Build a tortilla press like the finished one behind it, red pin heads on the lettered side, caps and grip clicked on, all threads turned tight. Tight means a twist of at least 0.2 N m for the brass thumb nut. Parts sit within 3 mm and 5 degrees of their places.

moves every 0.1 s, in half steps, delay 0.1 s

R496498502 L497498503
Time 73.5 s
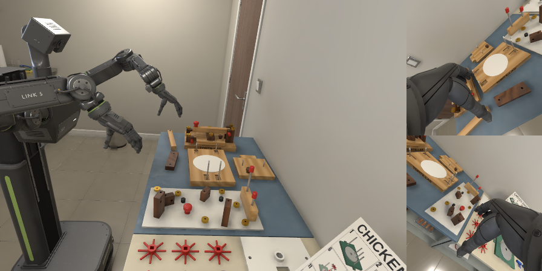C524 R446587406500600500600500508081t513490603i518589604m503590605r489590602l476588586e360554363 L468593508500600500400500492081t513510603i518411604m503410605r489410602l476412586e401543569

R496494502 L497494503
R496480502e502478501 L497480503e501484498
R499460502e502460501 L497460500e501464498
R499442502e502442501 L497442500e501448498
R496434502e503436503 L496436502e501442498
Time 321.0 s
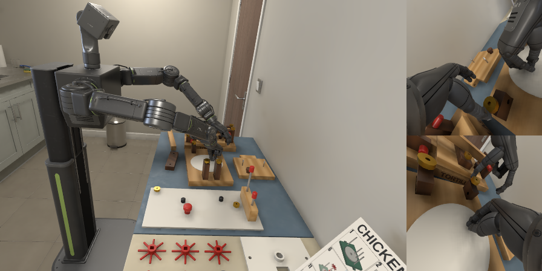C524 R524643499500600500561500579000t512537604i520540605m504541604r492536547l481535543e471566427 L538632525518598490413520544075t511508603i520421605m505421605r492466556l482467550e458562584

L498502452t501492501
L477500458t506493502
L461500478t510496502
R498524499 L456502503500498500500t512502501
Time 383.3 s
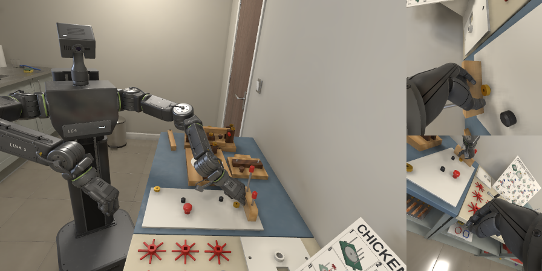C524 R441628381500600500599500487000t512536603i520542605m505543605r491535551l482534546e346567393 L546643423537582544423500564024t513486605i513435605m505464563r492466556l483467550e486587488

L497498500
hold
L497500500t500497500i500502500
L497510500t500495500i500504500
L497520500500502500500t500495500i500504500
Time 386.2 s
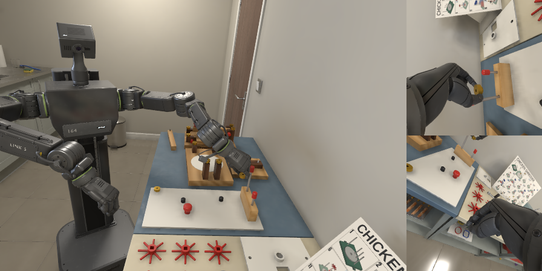C524 R441628381500600500599500487000t512536603i520542605m505543605r491535551l482534546e346567393 L546610423537582543424500565010t513476604i513444605m505462553r492465547l482465543e486573491

L533390573500486500500e496434527
L548430606500480500500e511458550
L558466628500476500500e522488567
L565488638500474500500e526504573
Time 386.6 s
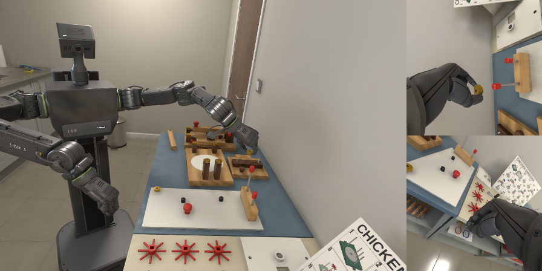C524 R441628381500600500599500487000t512536603i520542605m505543605r491535551l482534546e346567393 L552594435534582546419500559010t512476604i513444605m505462553r491465547l482465543e486562496

L567496640500474500500e523510570
L565498641503474500500e517512568
L565498641501474498500e513510563
L564498640501474498500
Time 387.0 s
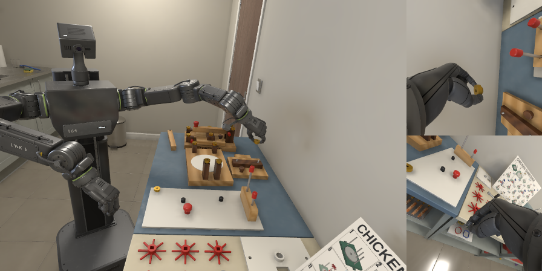C524 R441628381500600500599500487000t512536603i520542605m505543605r491535551l482534546e346567393 L564593457526582551411500546010t512476604i513444605m505462553r491465547l482465543e490562509

L565498641500472500500
L565498641500472500500
L564510637500474500500
L557530629501476498500
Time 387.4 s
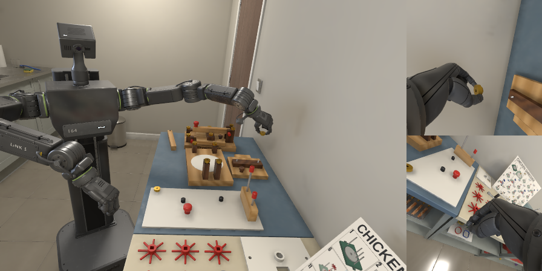C524 R441628382500600500599500487000t512536603i520542605m505543605r491535551l482534546e346567393 L575593481518582554405500532010t512476604i513444605m505462553r491465547l482465543e492564517

L546566605501480498500
L528602570
L514630537501494498500e510548510
L503642515
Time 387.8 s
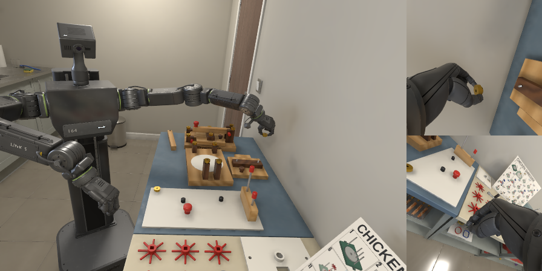C524 R441628382500600500599500487000t512536603i520542605m505543605r491535551l482534546e346567393 L583605497512582556402500522010t512476604i513444605m505462553r491465547l482465543e493570522

L496636505
L494620501
L494594501
L494566501
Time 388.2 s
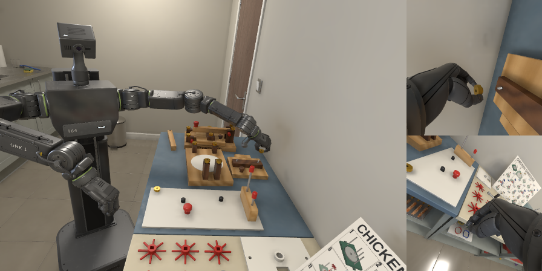C524 R441628381500600500599500487000t512536603i520542605m505543605r491535551l482534546e346567393 L583627498512582556402500521010t512476604i513444605m505462553r491465547l482465543e494578523

L496538502
L496518502
hold
hold
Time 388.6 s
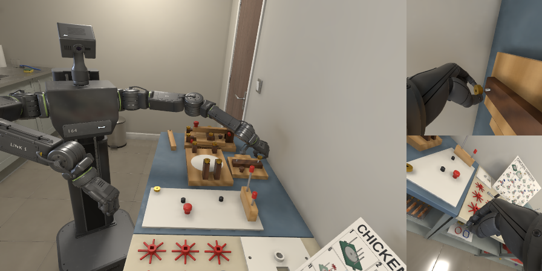C524 R441628381500600500599500487000t512536603i520542605m505543605r491535551l482534546e346567393 L583634498512582556402500521010t512476604i513444605m505462553r491465547l482465543e495582522

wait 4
Lt502487496r500499500
hold
L493496499
hold
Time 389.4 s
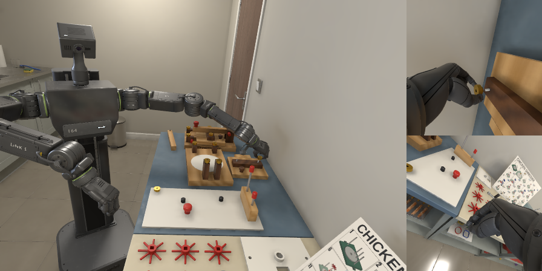C524 R441628381500600500599500487000t512536603i520542605m505543605r491535551l482534546e346567393 L583635498512582556402500521010t513476604i513444605m505462553r491464547l482465543e495582522

hold
L497496500
L497496500
hold
hold
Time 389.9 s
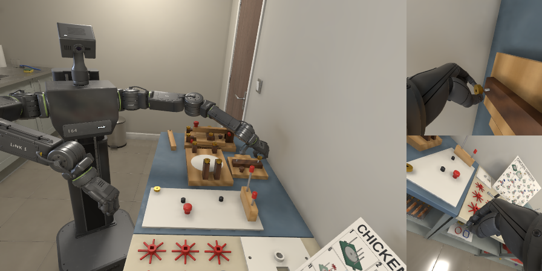C524 R441628381500600500599500487000t512536603i520542605m505543605r491535551l482534546e346567393 L583634497512582556402500521010t513476604i513444605m505462553r491464547l482465543e495582522

L494498501
L494500501
L494502501502500501500
L494504501
L494504501
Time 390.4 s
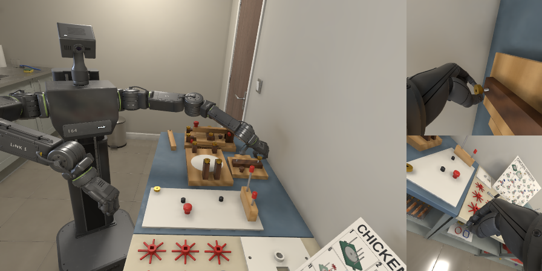C524 R441628382500600500599500487000t512536603i520542605m505543605r491535551l482534546e346567393 L583635497512582556402500521010t513476604i513444605m505462553r491464547l482465543e495582522

L496504499
hold
L497502500
L496502502
